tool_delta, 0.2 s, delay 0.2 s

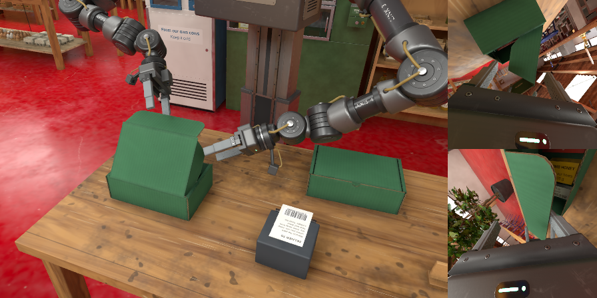R -170 430 814, 16 61 -78, 24 74 63, 98. L -19 510 733, -92 38 1, -28 -66 -70, 96. Base. Camera 665, 0 56 83, 100 -1 0

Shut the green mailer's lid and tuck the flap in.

R500500500 L497505549502501495492 B500500500
